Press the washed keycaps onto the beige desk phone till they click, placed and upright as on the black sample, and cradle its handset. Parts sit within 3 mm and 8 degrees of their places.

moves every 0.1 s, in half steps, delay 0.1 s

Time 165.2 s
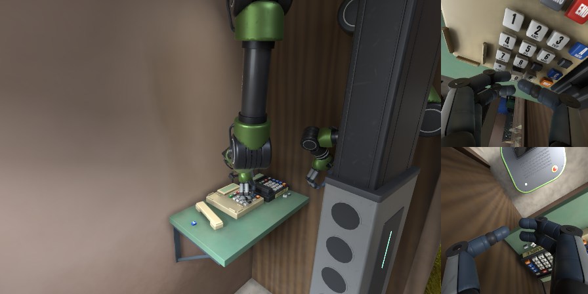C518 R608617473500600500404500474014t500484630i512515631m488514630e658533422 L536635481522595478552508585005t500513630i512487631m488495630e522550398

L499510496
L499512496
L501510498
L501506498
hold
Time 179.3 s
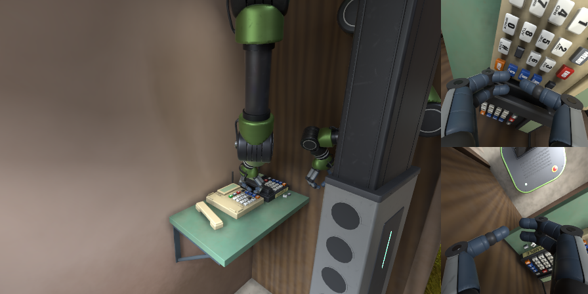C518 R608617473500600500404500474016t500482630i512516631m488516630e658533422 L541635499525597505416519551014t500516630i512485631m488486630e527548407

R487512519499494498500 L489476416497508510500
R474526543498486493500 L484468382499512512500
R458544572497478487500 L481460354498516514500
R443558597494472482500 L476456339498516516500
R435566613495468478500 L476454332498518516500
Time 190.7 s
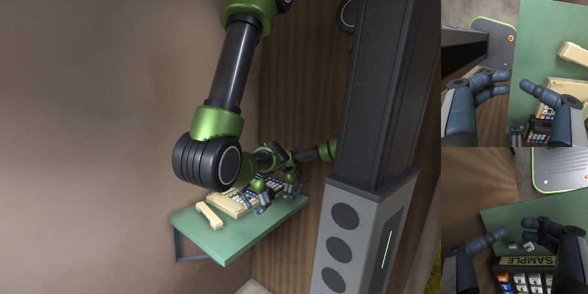C518 R594643501523597500421519442020t500481630i512518631m488518630e624549443 L531617430501600500429500570014t500516630i512485631m488486630e497538348

R471474538
R480482528
hold
R497496505
hold
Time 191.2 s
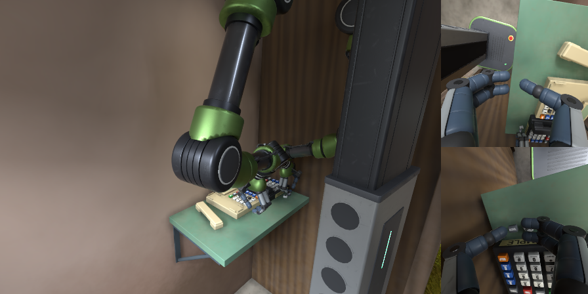C518 R589639508523597499421519442020t500481630i512518631m488518630e620550446 L531617430501600500429500570014t500516630i512485631m488486630e497538348

hold
hold
R502514499
R502528499
R502536499500498500500
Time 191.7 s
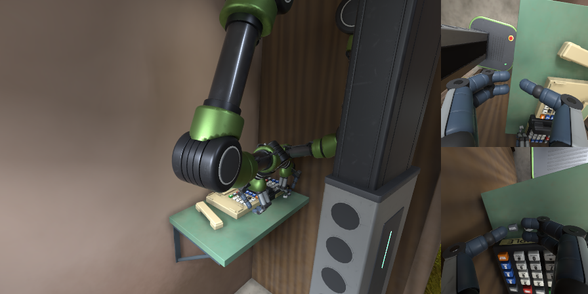C518 R589639508523597500421519442020t500481630i512518631m488518630e620550446 L531617430501600500429500570014t500516630i512485631m488486630e497538348

R500532500
R500524500
R500518500
hold
hold
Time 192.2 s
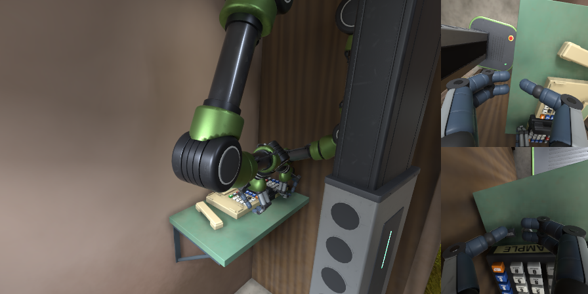C518 R589645508524597500421519441020t500481630i512518631m488518630e618550448 L531617430501600500429500570014t500516630i512485631m488486630e497538348

Rm500500501
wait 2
R506502491m500501501
R511502482
R516502469m500501502
R520502462m500502502
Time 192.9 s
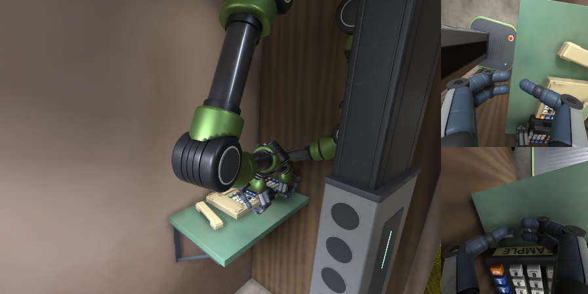C518 R589645507523597500421519441019t500481630i512518631m488517630e618550448 L531617430501600500429500570014t500516630i512485631m488486630e497538348

R521502460
R519500466
R512492476m500503502
R507486487
R503486495m500503501
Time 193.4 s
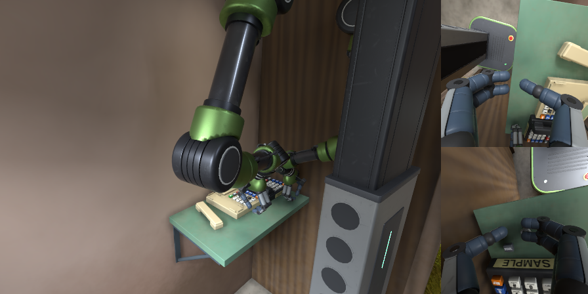C518 R593645501523597500421519441020t500481630i512518631m488517631e623550444 L531617430501600500429500570014t500516630i512485631m488486630e497538348

Rm500500499
Rm500499499
hold
hold
R498500501503516505500t500495500i500505500m500504500
R498500501504534509500
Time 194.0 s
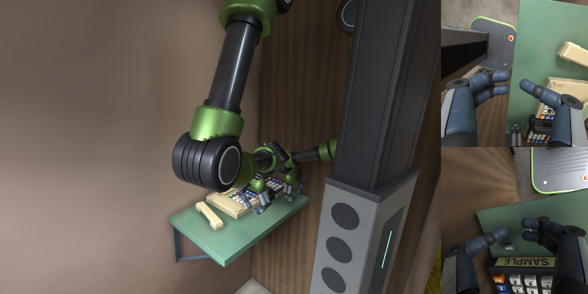C518 R593643500523597500421519441020t500481630i512518631m488519631e624549443 L531617430501600500429500570014t500516630i512485631m488486630e497538348

R493500502510564517500
R491500504515588523500
R487500503522608526500
R487500503526618526500
R485500502530622520500
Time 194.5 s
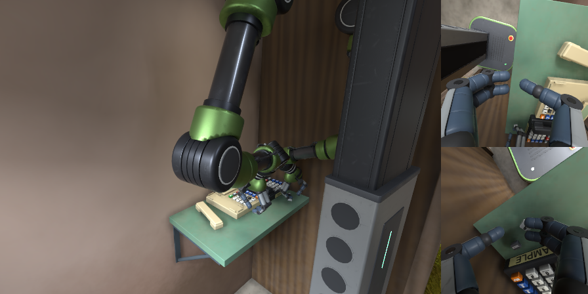C518 R591644500513599499404513474029t500476630i512523631m488523631e621550444 L531617430501600500429500570014t500516630i512485631m488486630e497538348

R485498502531618514500
R487498501527598509500
R492498500520572503500
R496500501512542501500
R500500500
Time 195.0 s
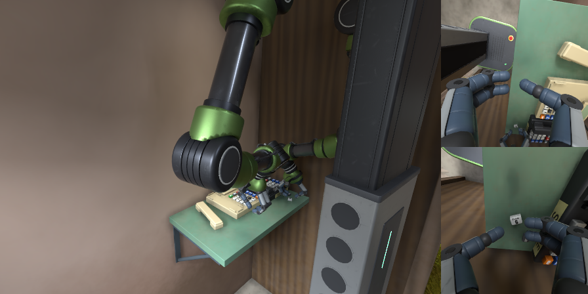C518 R588644501506599514416497554030t500476630i512523631m488523631e620550444 L531617430501600500429500570014t500516630i512485631m488486630e497538348

R502500501502508501500
R502500499
hold
hold
R499508502t500505500i500495500m500495500
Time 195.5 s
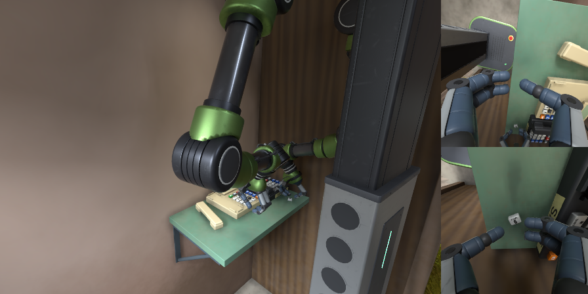C518 R588644501507598516421496562030t500476630i512523631m488523631e620550444 L531617430501600500429500570014t500516630i512485631m488486630e497538348

R499518504
R499520504t500505500i500495500m500494500
R499518502t500505500i500495500m500494500
R500510500t500505500i500495500m500494500
Rt500505500i500495500m500494500
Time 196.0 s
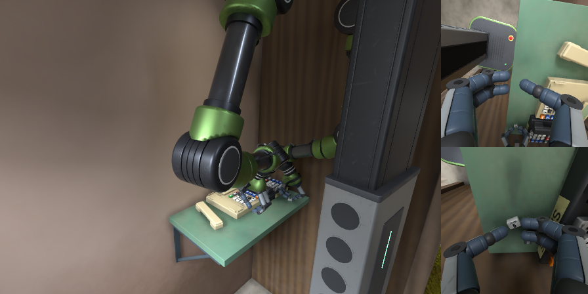C518 R587646502507598516421496562018t500482630i512517631m488517631e619550446 L531617430501600500429500570014t500516630i512485631m488486630e497538348

Rt500505500i500495500m500494500
Rt500501500i500499500m500494500
Rm500494499
Rt500501499i500499499m500497499
Rt500504498i500497498m500499499
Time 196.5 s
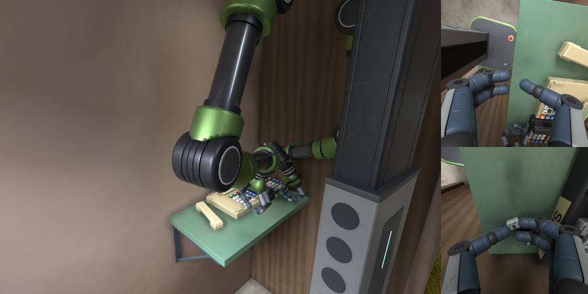C518 R587647502507598516421496562008t500485630i512514631m488507631e618550446 L531617430501600500429500570014t500516630i512485631m488486630e497538348

Rt500505498i500496498m500500499
hold
Rt500504498
Ri500495498m500499499
Rt500504498i500494497
R500500500t500505498m500498499
R500498500
R493482494501494502500
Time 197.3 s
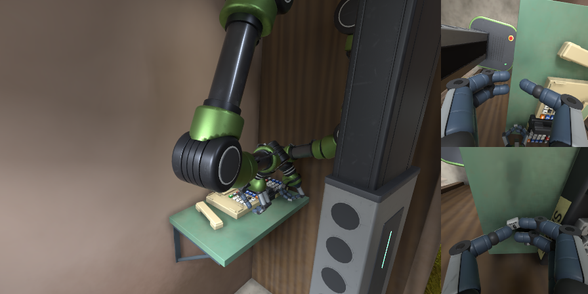C518 R587647502507598516421496562005t500488629i512515631m488506629e618550446 L531617430501600500429500570014t500516630i512485631m488486630e497538348

R482454483503486503500
R458432462505468503500t500505497i500492497
R429422440505448503500
R402434426503430503500
R381460427501416502500
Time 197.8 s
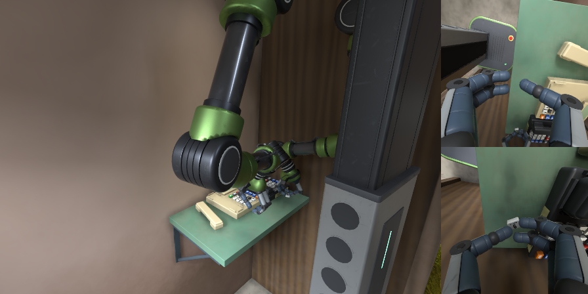C518 R581638497503598519413493549004t500488629i512515632m488505629e624549443 L531617430501600500429500570014t500516630i512485631m488486630e497538348

R366482442500410500500
R356496466500406500500
R349500491499408498500
R352504513497410495500
R370508523497422495500
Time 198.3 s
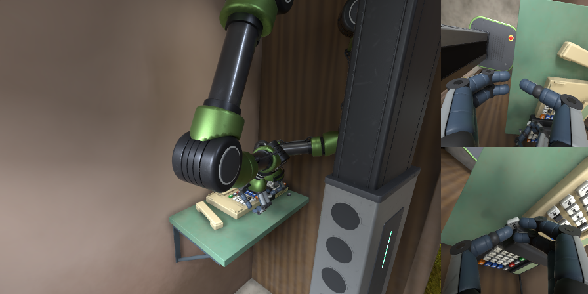C518 R558633488492598519400493497004t500488629i512515632m488505629e620550451 L531617430500600500429500570014t500516630i512485631m488486630e497538348

R401510523497440495500
R435508518499462498500
hold
hold
hold
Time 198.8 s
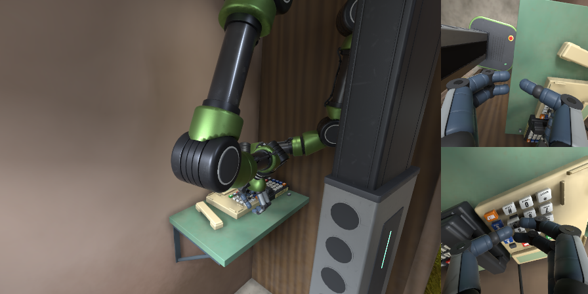C518 R535635491489599513412496453004t500488629i512515632m488505629e605550455 L531617430501600500429500570014t500516630i512485631m488486630e497538348

hold
R502504501
R502510501
R502512501
R502512499
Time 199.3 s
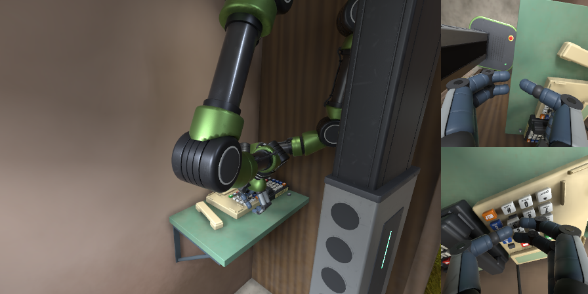C518 R535635492488598513412496453004t500488629i512515632m488505629e604550455 L531617430501600500429500570014t500516630i512485631m488486630e497538348

R502508499t500504498i500492495
R502504499500498500500
hold
hold
hold
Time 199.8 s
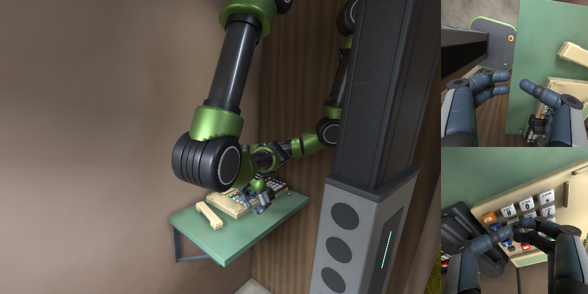C518 R535637492488598513412496452004t500488629i512515632m488505629e604550455 L531617430501600500429500570014t500516630i512485631m488486630e497538348

Rt500502499i500496498
R502500501499500502500t500501500i500500501
R502492501496500507500t500498500i500502500m500502500
R502484499492498514500t500497500i500503500m500503500
R492482492491496520500t500495500i500505500m500505500
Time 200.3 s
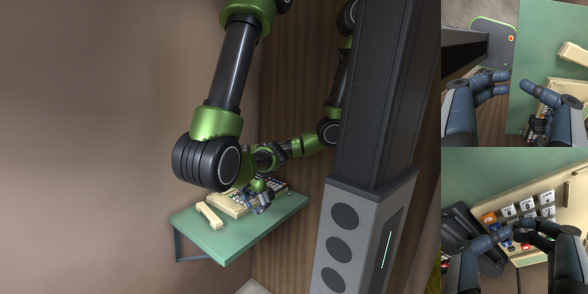C518 R535637492488598512412495452005t500488630i512515632m488505629e604550455 L531617430501600500429500570014t500516630i512485631m488486630e497538348

R482490483489496520500t500495500i500503499m500510501
R481510485492496516500t500497500i500500499
R489528489m500507502
R497532495499500504500
R499524498
